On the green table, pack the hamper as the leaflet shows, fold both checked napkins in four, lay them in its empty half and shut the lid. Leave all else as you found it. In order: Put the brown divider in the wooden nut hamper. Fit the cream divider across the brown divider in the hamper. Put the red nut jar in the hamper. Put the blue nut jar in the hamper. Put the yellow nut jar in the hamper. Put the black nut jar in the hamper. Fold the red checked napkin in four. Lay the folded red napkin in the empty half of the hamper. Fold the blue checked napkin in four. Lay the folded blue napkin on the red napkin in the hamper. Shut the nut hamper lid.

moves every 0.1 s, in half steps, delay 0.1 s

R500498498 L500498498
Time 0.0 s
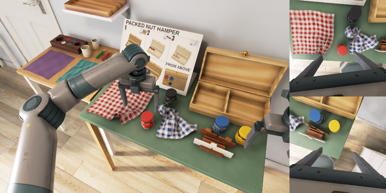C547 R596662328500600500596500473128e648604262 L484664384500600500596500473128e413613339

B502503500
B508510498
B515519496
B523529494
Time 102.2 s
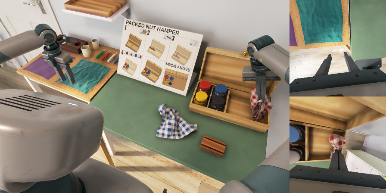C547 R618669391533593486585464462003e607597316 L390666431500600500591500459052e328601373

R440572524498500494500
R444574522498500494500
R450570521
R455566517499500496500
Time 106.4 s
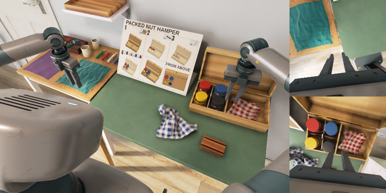C547 R585670393500600501594500467030e610602311 L404666423502600501582499443034e330601375

R368504444499478503500 L629504424502548493500e558494548
R368506444499478503500 L631504424501548491500e567490552
R368506444499480503500 L631504424502548493500
R380514449499480503500 L631504424501548491500
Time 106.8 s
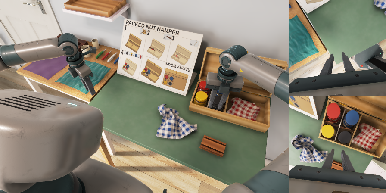C547 R565671385500600501598501478030e610602312 L425668412506600502565497424034e339600382

R399522455499482503500 L631504424503548491500
R429538468 L631504424503548491500
R453550479e492526515 L631504424504548492500
R477552488501498502500e496524508 L631504424502548493500
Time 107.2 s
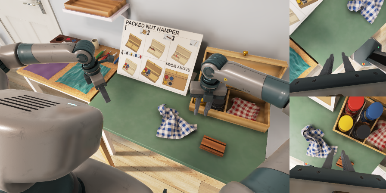C547 R549675379499600500599501487030e608604316 L445668400511599501542497410034e352600391

R489548493 L631504424502548493500
R496532495 L630504422502548493500e624502546
L630504422503546491500e626502539
R499504498 L630504422503546491500e631500533
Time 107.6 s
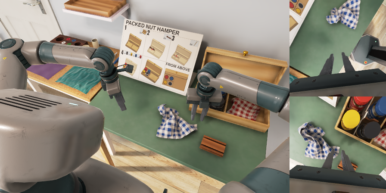C547 R547682378498600501599502487030e607607317 L466669389514599499517497402034e370600400

L628504423501548491500
L628504423502548493500
L627506425502548493500
L616510431504544492500
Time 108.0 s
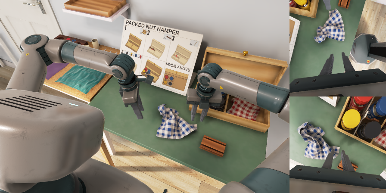C547 R547683378498600501599502487030e607608316 L487670377517598496491498400034e392600404

L598518441504540492500
L570534456502528493500
L543548471
L522552484
